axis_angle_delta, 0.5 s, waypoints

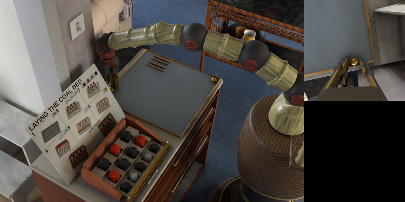R 848 -80 35, 0 0 -100, 42 91 0, 38. Base. Camera 297 1135 1369, 18 -65 -73, -96 -28 1

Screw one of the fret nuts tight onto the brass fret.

position: 0.1 0.0 -0.2; rotation: 0.91 -0.16 0.38 0.3; gripper: 0.0
base: 0.0 0.0 0.0
